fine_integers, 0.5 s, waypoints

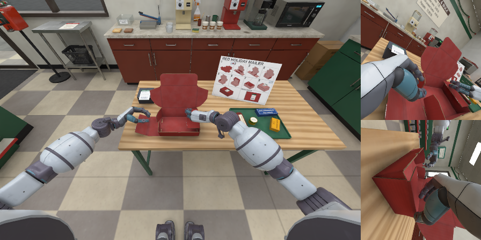R 675 -97 102, 83 5 -55, -1 100 8, 47, tips 21 24 153, 29 92 154, 6 91 154. L 639 214 98, 1 -94 -35, -100 1 -6, 24, tips 21 -36 153, 30 -80 154, 6 -80 154. Base. Head 0 52. Camera 135 0 716, 62 0 -79, 0 -100 0
67505,-9746,10247,353,21588,939,4665,2137,2446,15311,2938,9171,15446,553,9132,15409,63890,21365,9788,14346,-15139,10613,2383,2064,-3583,15347,2966,-8026,15429,568,-7986,15437,0,0,0,15,9079

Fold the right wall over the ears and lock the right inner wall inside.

67481,-9746,9960,336,21634,914,4750,2149,2435,15312,2977,9244,15491,549,9140,15404,63996,21717,7549,15909,-15878,8896,2391,2086,-3596,15355,2956,-8021,15412,566,-7989,15435,4,-6,-1,17,9078
